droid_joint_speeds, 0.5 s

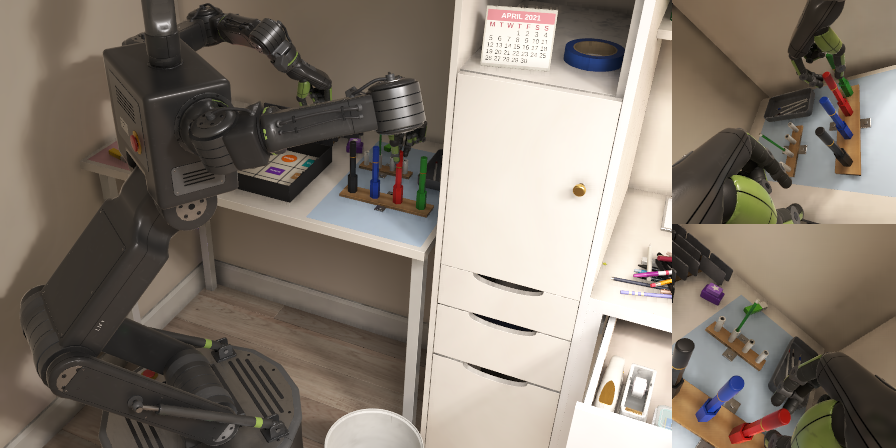R joints 109 35 -119 102 -102 37 -141, 524 -83 140, 0 0 -100, 80 60 0, 23, tips 15 28 124, 24 66 125, 6 65 126, -10 40 66, -21 39 59. L joints 82 47 -74 134 59 -85 65, 403 101 194, 0 -1 -100, -94 34 0, 8, tips 15 -30 125, 16 -63 126, 6 -43 74, -10 -40 66, -22 -39 59. Torso joints 351. Base. Camera -402 -1419 1006, 41 73 -55, 87 -49 0

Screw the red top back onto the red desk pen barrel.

[0.01, -0.01, 0.00, 0.00, -0.03, 0.03, 0.08, 0.89, -0.001, 0.011, 0.001, 0.000, -0.016, 0.000, 0.000, -0.016, 0.000, 0.000, 0.000, 0.000, 0.000, 0.000, 0.000, 0.00, 0.00, 0.00, 0.00, 0.00, 0.00, 0.00, 0.92, 0.000, 0.000, 0.000, 0.000, 0.000, 0.000, 0.000, 0.000, 0.000, 0.000, 0.000, 0.000, 0.000, 0.000, 0.000, 0.000, 0.000, 0.000, 0.000]
